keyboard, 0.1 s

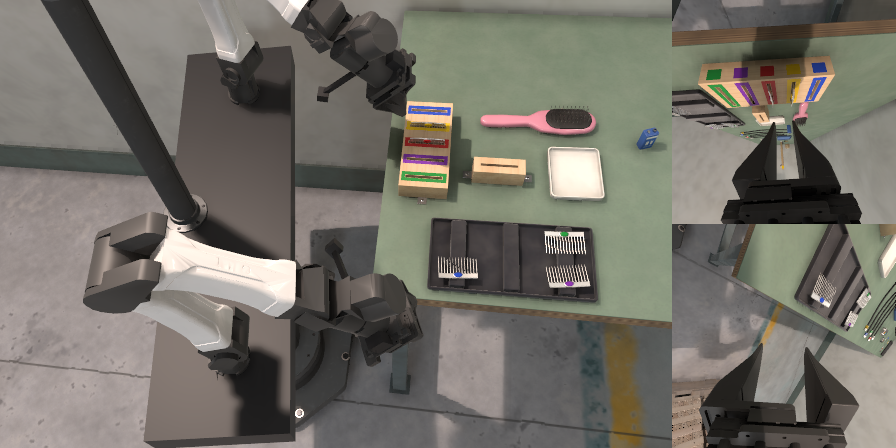R 20 998 412, 56 82 11, 78 -57 25, 56. L 44 963 812, 70 71 -4, 7 -1 100, 22. Camera 1085, -7 86 50, 100 9 0

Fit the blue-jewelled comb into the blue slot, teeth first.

R> d6 w10 k5 q5 L> x1
